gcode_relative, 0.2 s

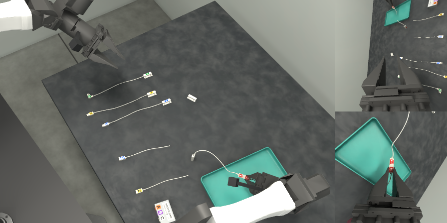R 579 -341 95, 27 46 -85, 77 42 48, 10. L 458 105 290, 45 -67 -59, -81 -2 -59, 30. Camera 151 -434 1063, 35 37 -86, 77 -64 4

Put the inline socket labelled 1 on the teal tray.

T1 G91 G1 X-9.3 Y0.6 Z-51.1 A-3.7 B1.8 C2.7 S0.0
T2 G91 G1 X0.0 Y0.0 Z0.0 A0.0 B0.0 C0.0 S29.7
